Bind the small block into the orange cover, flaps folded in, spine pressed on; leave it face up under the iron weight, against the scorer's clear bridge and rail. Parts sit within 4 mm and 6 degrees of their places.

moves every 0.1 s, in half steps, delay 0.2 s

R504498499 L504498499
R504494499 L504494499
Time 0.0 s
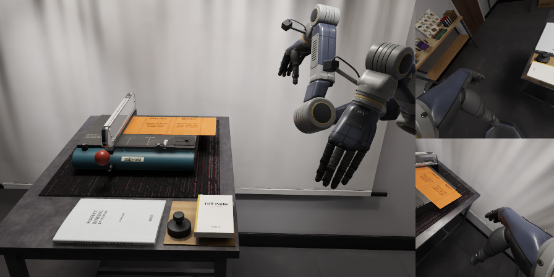C525 R569584553484599493481504598096t515488623i521606624m504606625r487607622l472604602e576593487 L568595423495596527559481579096t515512623i521394624m504394625r487393622l472396602e638585467

R503484497e500488500 L504484499e498486499
R503470497e501474498 L503472497e500472500
R504458499e501462498 L503460497e500458500
R504450499e500454500 L504450499e497454497
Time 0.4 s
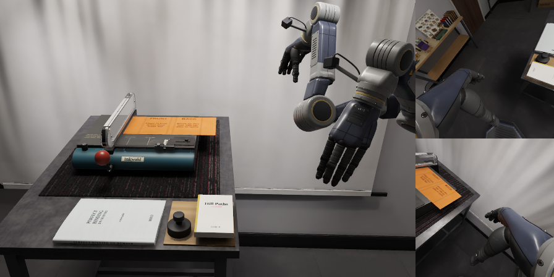C525 R569581553485599493481504598096t515488623i521606624m504606625r487607622l472604602e576592487 L568592423495596527559481579096t515512623i521394624m504394625r487393622l472396602e638584467

R504448499e499452502 L502446500e495454495
R504450499e500456502 L502452500e497456497
R502458500e500462500 L504460499e498462499
R503462497e500466498 L504462499e498464500
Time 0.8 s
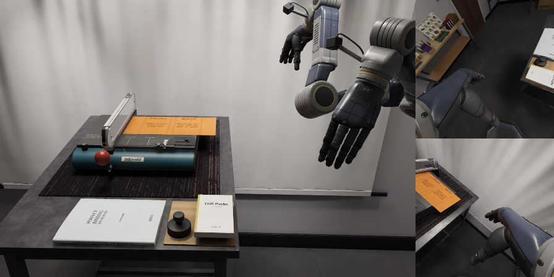C525 R569571553485599493481504598096t515488623i521606624m504606625r487607622l472604602e576582487 L568582423495596527559481579096t515512623i521394624m504394625r487393622l472396602e637574466

R503458497e500462498 L503458497e498458499
R504454499e500458498 L504456499e500458500
R504456499e500460500 L504458499e500460500
R504456499e500460500 L504456499e498458499
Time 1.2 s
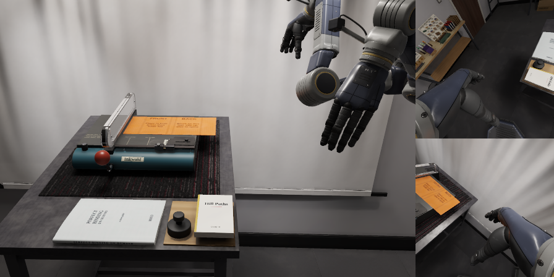C525 R569562553485599493481504598096t515488623i521606624m504606625r487607622l472604602e575572487 L568573423495596527559481579096t515512623i521394624m504394625r487393622l472396602e637565466

R504456499e500460498 L504458499e498456499
R504462499e501464496 L503464497e500460500
R503476497e501478496 L503476497e500472502
hold
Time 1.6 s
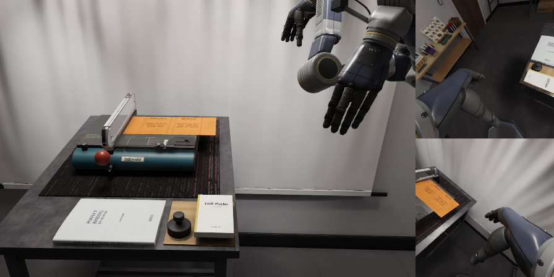C525 R569552553485599493481504598096t515488623i521606624m504606625r487607622l472604602e575563487 L568563423495596527559480579096t515512623i521394624m504394625r487393622l472396602e637556466

hold
hold
hold
hold
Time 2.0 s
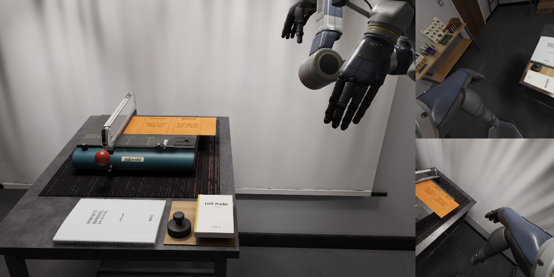C525 R569551553485599493480504598096t515488623i521606624m504606625r487607622l472604602e576560487 L568562423495596527559480579096t515512623i521394624m504394625r487393622l472396602e638552467

hold
R504498499
R498504499502496500500
R491512498502492500500 L504498499
R486518495501490498500e500526502
R480526495503488497500e501538506
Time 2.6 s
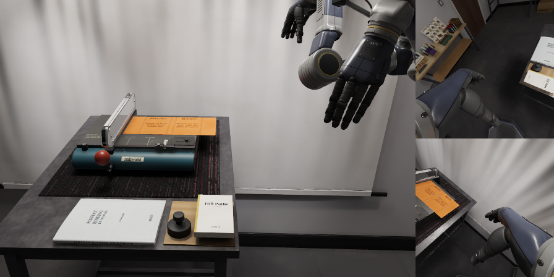C525 R569551553485599494479503598096t515488623i521606624m504606625r487607622l472604602e576560487 L568561423495596527559481579096t515512623i521394624m504394625r487393622l472396602e638552467

R476534496505484497500e504546501
R476542494505480497500e507550504
R473548492505476495500e509558504
R473556490505474495500e514564505
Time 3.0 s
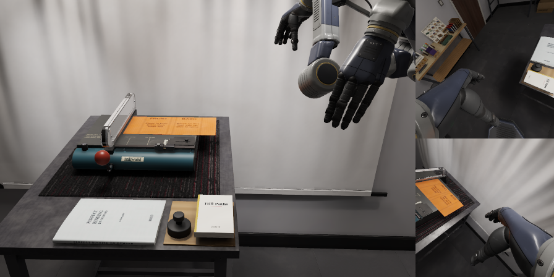C525 R564557552488599495470501595096t515488623i521606624m504606625r487607622l472604602e576568487 L568561423495596527559481579096t515512623i521394624m504394625r487393622l472396602e638552467

R473562490505472495500e518570508
R474568488505470495500e524574506
R478576485504468493500e532578506
R484582483504466493500e539580509
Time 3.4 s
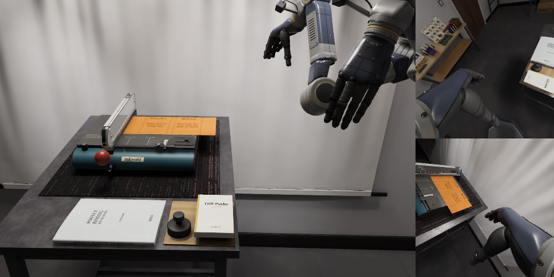C525 R557570551493600497452500588096t515488623i521606624m504606625r487607622l472604602e579582488 L568561423495596527559481579096t515512623i521394624m504394625r487393622l472396602e638552467

R489584482502466493500e544580512
R493584481503466495500e551580514
R492582477503464497500e559578514
R485576471505462503500e567574514
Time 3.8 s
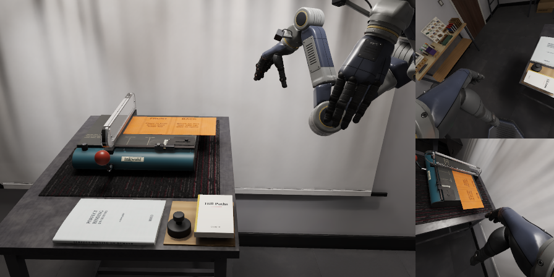C525 R553588547500600499431501572096t515488623i521606624m504606625r487607622l472604602e587599490 L568561423495596527559480579096t515512623i521394624m504394625r487393622l472396602e638552467

R471566460505460511500e573570513
R460556446501460520500e578564514
R458550430496460526500e582558517
R465546418490462525500e585552518
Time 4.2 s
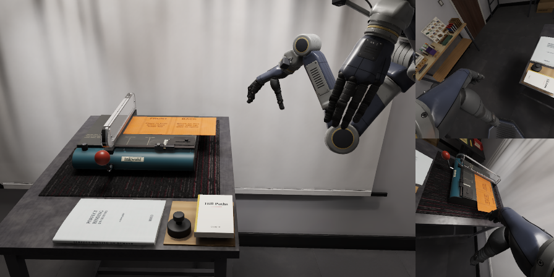C525 R548606541498600503413497549096t515488623i521606624m504606625r487607622l472604602e602616494 L568561423495596527559481579096t515512623i521394624m504394625r487393622l472396602e638552467

R478544413482466525500e587544520
R491540414475472523500e588536522
R502534417470476522500e586528522
R510528425464482519500e583522521
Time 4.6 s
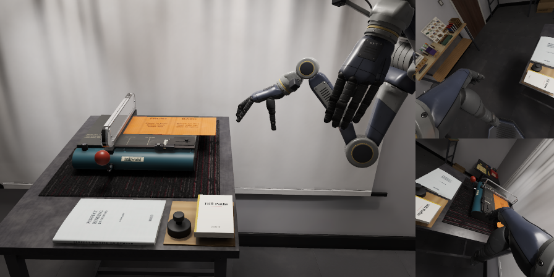C525 R540617524481598493404483524096t515488623i521606624m504606625r487607622l472604602e621627498 L568561423495596527559480579096t515512623i521394624m504394625r487393622l472396602e638552467

R519524434461488516500e579516522
R523518443460494512500e575510521
R525512453461496510500
R527506460463498507500
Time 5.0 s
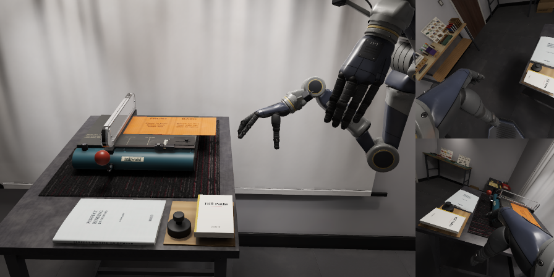C525 R541624507471589465404475516096t515488623i521606624m504606625r487607622l472604602e639632503 L568561423495596527559480579096t515512623i521394624m504394625r487393622l472396602e638552467

R527504467466500504500
R525502475469502501500
R522500480473502500500
R519500485478502501500
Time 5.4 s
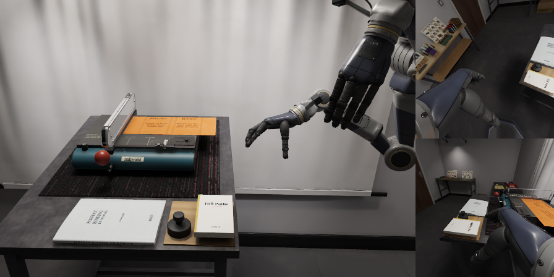C525 R546625497467574442406475521096t515488623i521606624m504606625r487607622l472604602e654633506 L568561423495596527559480579096t515512623i521394624m504394625r487393622l472396602e638552467

R514500490484502500500
R511500493490500500500
R505498497494500501500
hold
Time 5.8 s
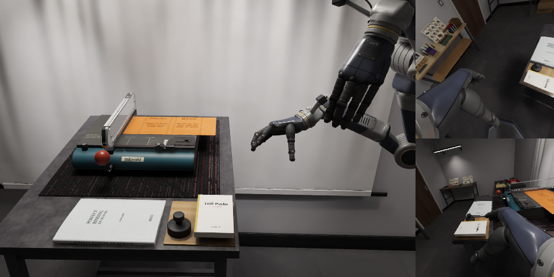C525 R550625494466563431406479527096t515488623i521606624m504606625r487607622l472604602e661632508 L568561423495596527559481579096t515512623i521394624m504394625r487393622l472396602e638552467

hold
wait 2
R506498499
R507496496
hold
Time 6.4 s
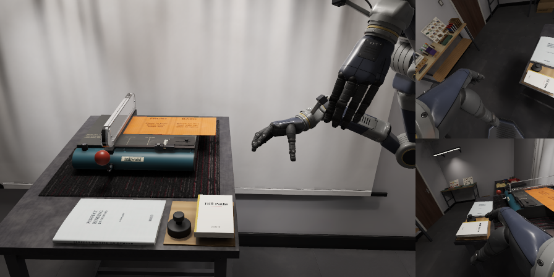C525 R550625493466561429406479528096t515488623i521606624m504606625r487607622l472604602e662632508 L568561423495596527559481579096t515512623i521394624m504394625r487393622l472396602e638552467

hold
R502498500
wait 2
L501496496500500502500
L498490492499500504500
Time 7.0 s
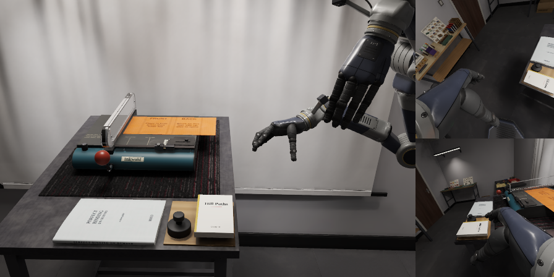C525 R551625493466561429406479528096t515488623i521606624m504606625r487607622l472604602e663632508 L568561423495596527559481579096t515512623i521394624m504394625r487393622l472396602e638552467

L495486487496498509500e490508492
L492480483495498514500e487516491
L489474480496498516500e485516487
L486468477494496518500e482516484
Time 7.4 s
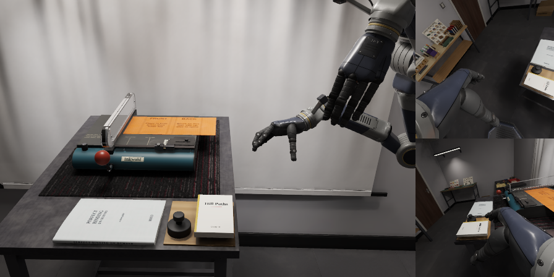C525 R551625493466561429406479528096t515488623i521606624m504606625r487607622l472604602e663632508 L567560422492596526559484579096t515512623i521394624m504394625r487393622l472396602e637553466

L483462473491496521500e479520481
L481454472489498523500e476522477
Re496502499 L481450474488500528500e474528471
L482444478484502529500e474530469
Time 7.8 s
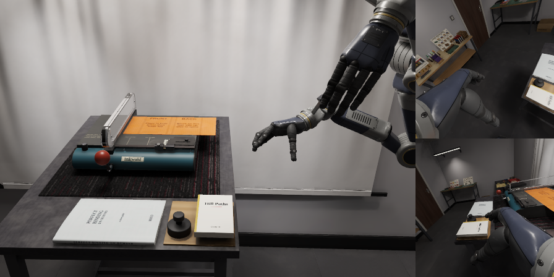C525 R551625493466561429406479528096t515488623i521606624m504606625r487607622l472604602e663631508 L562553417478595520559496581096t515512623i521394624m504394625r487393622l472396602e633557463

L481440482482504529500e472536464
L483438488481504531500e471534460
L484438496477506532500e472538455
L485438508475512531500e473540451
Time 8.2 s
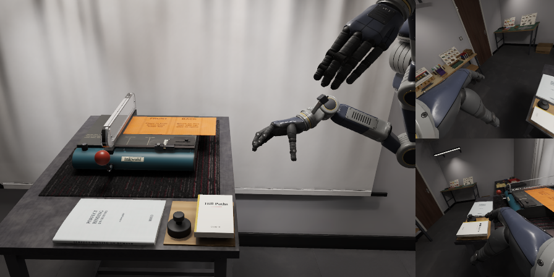C525 R551624493466561429406479528096t515488623i521606624m504606625r487607622l472604602e663631508 L557540412459591510558518579096t515512623i521394624m504394625r487393622l472396602e627563456

L484444520472516530500e474538445
L485452532470518528500e478542444
L487464547467520525500e481542439
L486478561466524521500e484542436
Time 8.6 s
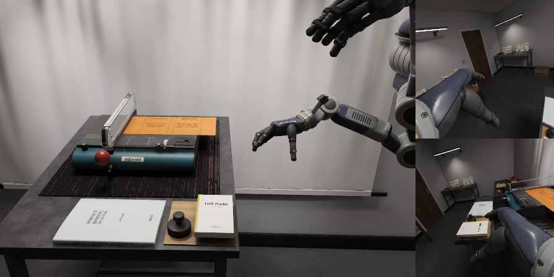C525 R551625493466561429406479528096t515488623i521606624m504606625r487607622l472604602e663631508 L552527413439579497557546568096t515512623i521394624m504394625r487393622l472396602e621571445

L485498572466530514500e488540433
L487520581466532511500e493542430
L488540585465536507500e498544426
L490560585465538500500e499536422
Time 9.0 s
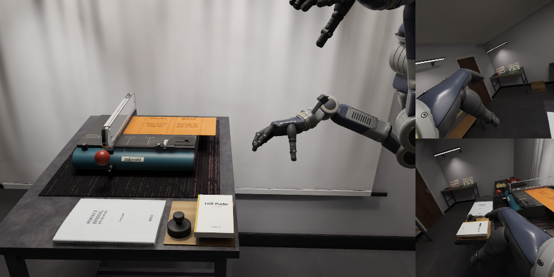C525 R551625493466561429406479528096t515488623i521606624m504606625r487607622l472604602e663632508 L547522426427568490558569542096t515512623i521394624m504394625r487393622l472396602e618581431

L493574578462540495500e502530415
L495582563459544494500e505522404
L497584540459544492500e509514395
L501580514461540491500e512500390
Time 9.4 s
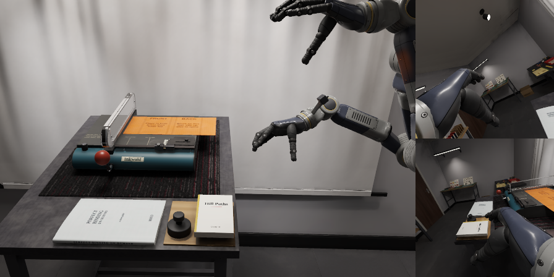C525 R551625493466561429406479528096t515488623i521606624m504606625r487607622l472604602e663631508 L544534445424564492564577503096t515512623i521394624m504394625r487393622l472396602e618589414

L504572491463538491500e518490388
L504568474465534490500e525486391
L507572461471530491500e534486397
L511580452476526487500e543490401
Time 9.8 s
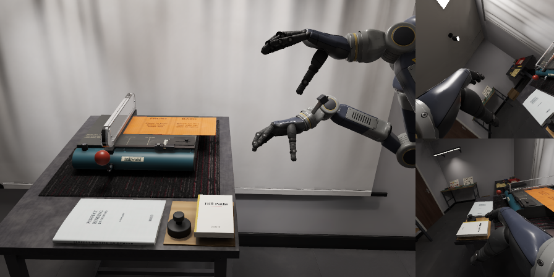C525 R551625493466561429406479528096t515488623i521606624m504606625r487607622l472604602e663631508 L543553450426567494564566461096t515512623i521394624m504394625r487393622l472396602e621589391

L517588444484524483500e552494409
L522592439489520480500e558500418
L525594436497514478500e563506429
L530590437505510478500e567510438
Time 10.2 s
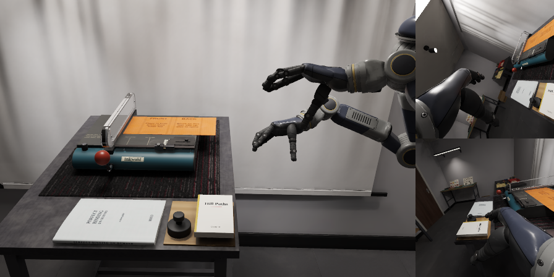C525 R551625493466561429406479528096t515488623i521606624m504606625r487607622l472604602e663631508 L545571441432573495559550437096t515512623i521394624m504394625r487393622l472396602e630587369

L533584440509508479500e569514448
L536578444512504483500e570518458
L537570450515500484500e568518465
L536560454517500485500e564518474
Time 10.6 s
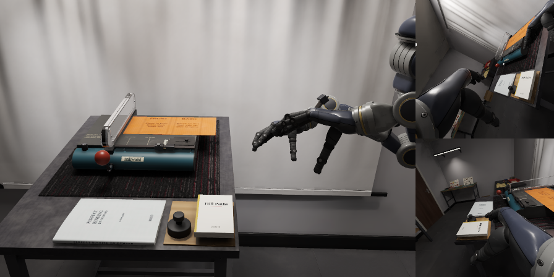C525 R551624493466561429406479528096t515488623i521606624m504606625r487607622l472604602e663631508 L552592427444583502560542432096t515512623i521394624m504394625r487393622l472396602e645590356

L534552461519498487500e559516479
L531544466520496489500e554514485
L530536472517496492500e549514490
L527528477515496492500e544512493
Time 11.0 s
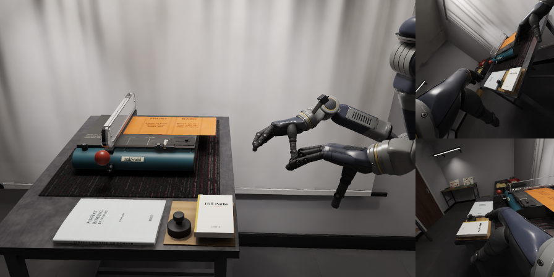C525 R551625493466561429406479528096t515488623i521606624m504606625r487607622l472604602e663631508 L560607417453587513565544438096t515512623i521394624m504394625r487393622l472396602e660594349

L522522480515494494500e536510495
L518518483513494495500e532508496
L515514486510496498500e526506498
L512510491508498498500e518504500
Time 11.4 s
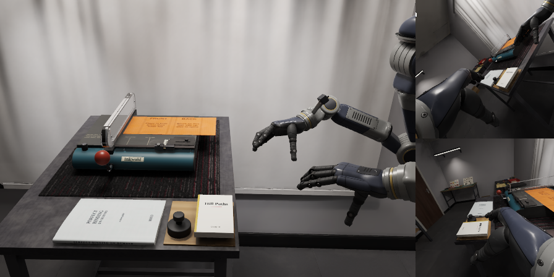C525 R551624493466561429406479528096t515488623i521606624m504606625r487607622l472604602e663631508 L565613412457588523570548447096t515512623i521394624m504394625r487393622l472396602e670597348

L509506494506498499500e513504501
L505504497e506502501
hold
hold
